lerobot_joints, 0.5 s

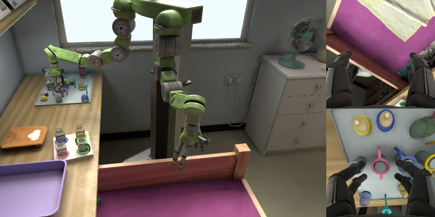R joints 50 11 44 45 136 125 -151, 406 -577 85, 0 0 -100, -54 -84 0, 68, tips 18 -42 146, 18 42 146, -18 42 146, -18 -42 147. L joints 65 -18 84 49 115 153 -122, 253 568 194, 0 0 -100, 99 13 0, 126, tips 18 74 147, 18 -74 147, -18 -74 147, -18 74 147. Torso joints 720. Base. Camera 889 1141 977, -54 -64 -54, -78 63 3
{"right_j1.pos": 49.5, "right_j2.pos": 11.2, "right_j3.pos": 44.5, "right_j4.pos": 44.9, "right_j5.pos": 136.4, "right_j6.pos": 125.0, "right_j7.pos": -150.6, "right_grip.pos": 54, "right_thumb_x.pos": 18.0, "right_thumb_y.pos": -42.3, "right_thumb_z.pos": 146.0, "right_index_x.pos": 18.4, "right_index_y.pos": 42.1, "right_index_z.pos": 146.5, "right_middle_x.pos": -18.4, "right_middle_y.pos": 42.2, "right_middle_z.pos": 146.4, "right_ring_x.pos": -18.4, "right_ring_y.pos": -42.3, "right_ring_z.pos": 146.7, "left_j1.pos": 65.1, "left_j2.pos": -18.0, "left_j3.pos": 83.8, "left_j4.pos": 49.0, "left_j5.pos": 115.5, "left_j6.pos": 153.2, "left_j7.pos": -122.2, "left_grip.pos": 100, "left_thumb_x.pos": 18.4, "left_thumb_y.pos": 74.0, "left_thumb_z.pos": 146.6, "left_index_x.pos": 18.4, "left_index_y.pos": -74.1, "left_index_z.pos": 146.5, "left_middle_x.pos": -18.4, "left_middle_y.pos": -74.1, "left_middle_z.pos": 146.5, "left_ring_x.pos": -18.4, "left_ring_y.pos": 74.1, "left_ring_z.pos": 146.5, "t1.pos": 719.9, "forward.pos": 0.0, "left.pos": 0.0, "turn_left.pos": 0.0}

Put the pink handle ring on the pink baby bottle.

{"right_j1.pos": 49.5, "right_j2.pos": 11.8, "right_j3.pos": 41.9, "right_j4.pos": 45.0, "right_j5.pos": 138.3, "right_j6.pos": 121.8, "right_j7.pos": -148.6, "right_grip.pos": 41, "right_thumb_x.pos": 18.0, "right_thumb_y.pos": -31.7, "right_thumb_z.pos": 146.6, "right_index_x.pos": 18.4, "right_index_y.pos": 32.0, "right_index_z.pos": 146.5, "right_middle_x.pos": -18.4, "right_middle_y.pos": 31.6, "right_middle_z.pos": 146.4, "right_ring_x.pos": -18.4, "right_ring_y.pos": -32.2, "right_ring_z.pos": 146.7, "left_j1.pos": 65.1, "left_j2.pos": -18.0, "left_j3.pos": 83.8, "left_j4.pos": 49.0, "left_j5.pos": 115.5, "left_j6.pos": 153.2, "left_j7.pos": -122.2, "left_grip.pos": 100, "left_thumb_x.pos": 18.4, "left_thumb_y.pos": 74.0, "left_thumb_z.pos": 146.6, "left_index_x.pos": 18.4, "left_index_y.pos": -74.1, "left_index_z.pos": 146.5, "left_middle_x.pos": -18.4, "left_middle_y.pos": -74.1, "left_middle_z.pos": 146.5, "left_ring_x.pos": -18.4, "left_ring_y.pos": 74.1, "left_ring_z.pos": 146.5, "t1.pos": 720.0, "forward.pos": 0.2, "left.pos": -0.1, "turn_left.pos": 0.0}
